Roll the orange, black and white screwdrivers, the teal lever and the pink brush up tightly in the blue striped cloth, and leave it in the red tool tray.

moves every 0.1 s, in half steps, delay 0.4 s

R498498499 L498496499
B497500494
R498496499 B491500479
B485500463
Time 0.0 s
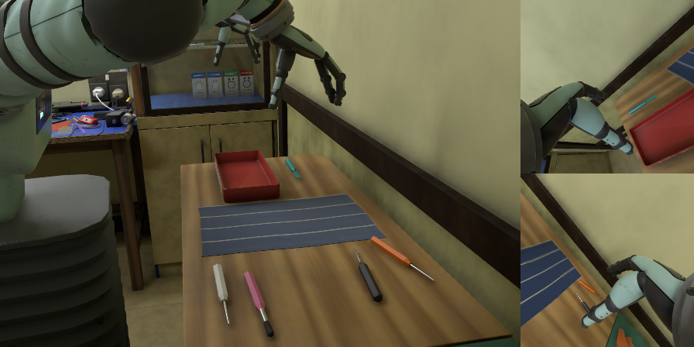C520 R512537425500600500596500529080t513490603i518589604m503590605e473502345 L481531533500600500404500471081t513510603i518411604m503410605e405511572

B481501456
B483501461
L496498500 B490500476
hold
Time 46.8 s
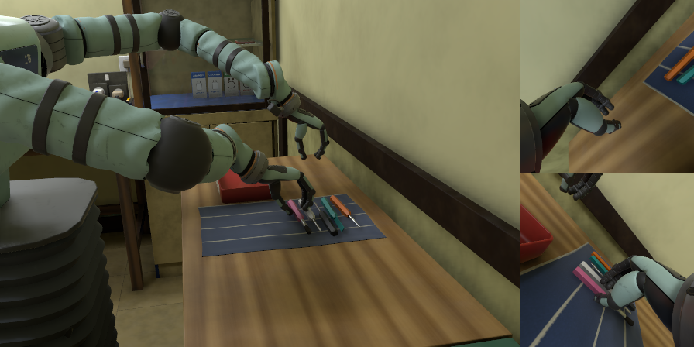C520 R511598464530595506593470518018t513524604i518554605m503554605e468544385 L523584510500600500401500485021t513477605i518444605m503445605e440512543

R563474438498502517500e508462464 L542512421
R579486445496504520500e507464483 L537520431
R585488450495504522500 L525528457
R584490452495502522500 L515532481
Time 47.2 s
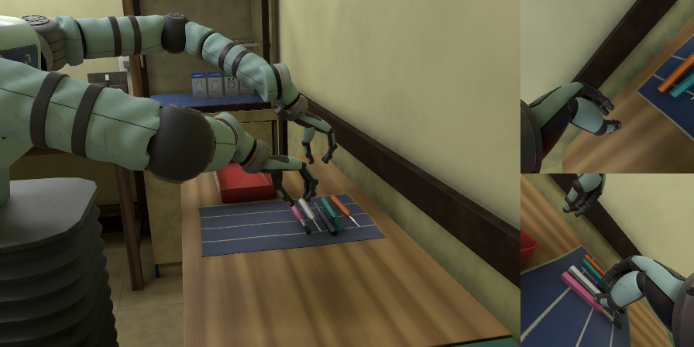C520 R513591461529596506594471519019t513524604i518555605m503555605e469539381 L528585502500600500401500485021t513477605i518444605m503445605e445514535

R577496457496502520500 L506518494
R566506465497504519500
R543520480499502511500 L496498500
R519530494
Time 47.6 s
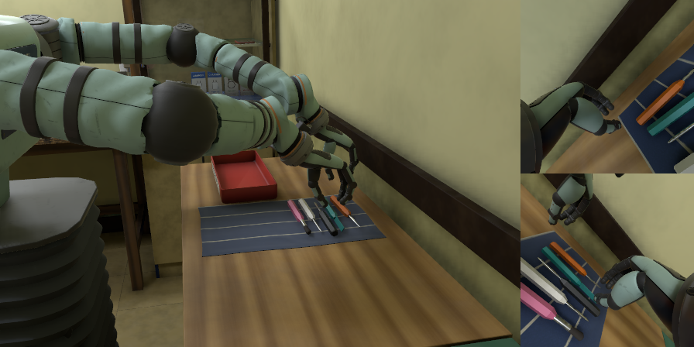C520 R529588448514599502598486517019t513523604i518555605m503555605e471531376 L537590488499600500401499485021t513477605i518444605m503445605e452521519

R504520500498500499500 L496496500
hold
R496498500
hold
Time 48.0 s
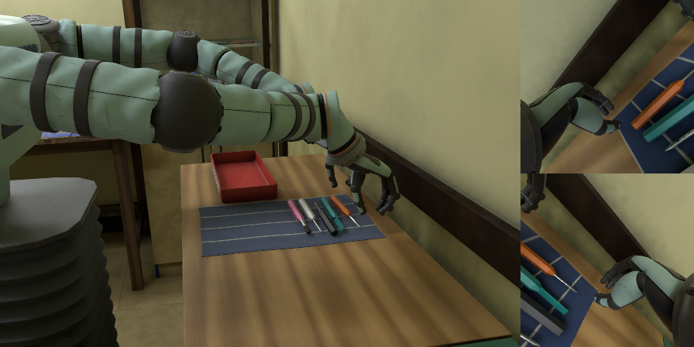C520 R544590441500600501599500515019t513523604i518555605m503555605e471531382 L538593487500600500401500485021t513477605i518444605m503445605e452524517

hold
hold
R495496502
hold
hold
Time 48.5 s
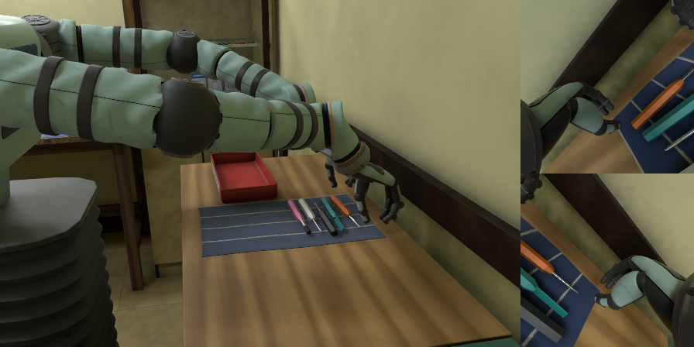C520 R545593441500600500599500515019t513523604i518555605m503555605e471533384 L538593487500600500401500485021t513477605i518444605m503445605e452523517

hold
R497512501501500498500t500497500i500503500m500503500 L497512501501500498500t500502500i500497500m500497500
R498528499 L497528501
R498530499499500497500 L498528499499500497500i500498500
R496522498 L497522501
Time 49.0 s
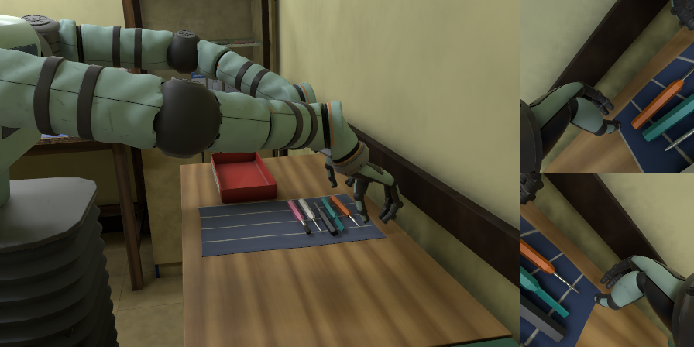C520 R545593441500600500599500515019t513523604i518555605m503555605e471533384 L538593487500600500401500485021t513477605i518444605m503445605e452523517

R496510500 L496512500
Ri500500501
Lt500501500
Rt501501500
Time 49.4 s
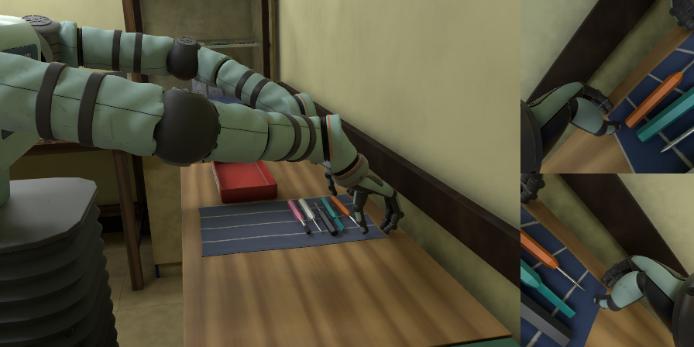C520 R545599441501600500599499515024t512521604i518558605m503558605e470536385 L538599487501600500401501485025t512479605i518442605m503442605e452527516

R498502499t501506499i500497499m501498500 Lt500497500i500503500m500503500
R496502498t501510498i500494498m501496499 L496504500t500495500i500505500m500505500
R495502497t501512497i500493498m500496499 L493504501i500505500
R494500499i500494499m500496499 L493504501t501495500i500506500m500505500
R494500499t501506499 L493504501t500495500i500506500m500505500
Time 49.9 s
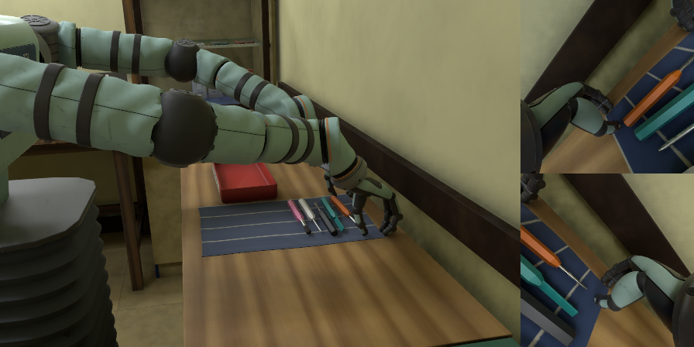C520 R545599441502600500599498515023t512522604i518558606m503558605e470536386 L538599487501600500401501485024t512478604i518442605m503442605e452528515

R494498499i500497500m500497500 L491504500i500506500m500505500
R492498498t500503500 L491504500t500495500i500506500m500505500
R492498498t500503499i499497499m500497500 L493504501t501496500i500506500m500505500
R492498498t500503499i499496499m500497500 L493502501t500496500i500507499m500505500
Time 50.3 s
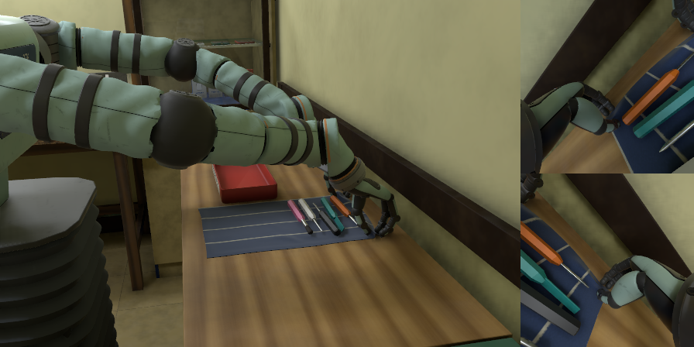C520 R544600441502600500599498515007t513532601i518551604m504554604e470537385 L537599487501600500401501485015t512475605i518447606m503447605e452528516

Rt500503499 Lt500495500i500507498m500505500
Rt500504499 Lt500495500i500506498m500506500
Ri500496499m500497499 Lt500500499m501506500
Lt500495498i499503499m501503498
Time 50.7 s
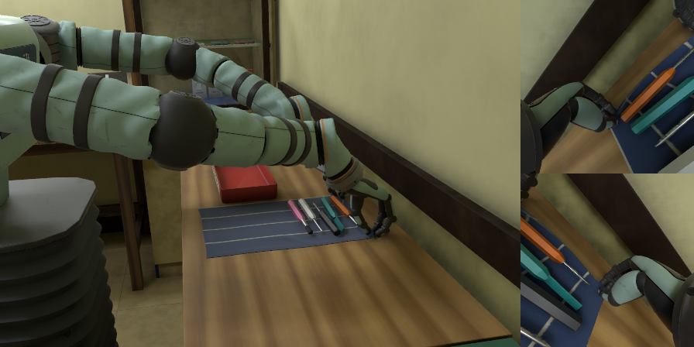C520 R543600441502600500599498515002t514536601i518549604m504551604e470537383 L536599486501600500401501485004t512470604i518454606m503453605e452527517

Rt500505499 Lt501489497i498506498m501504498
Ri500496499 Lt501483495i498509497m500504497
R497494501501500503500 L496498500501500503500t501483494i498510496m500505497
R497488501t500506498i500494498m500497499 L496494500m500506497
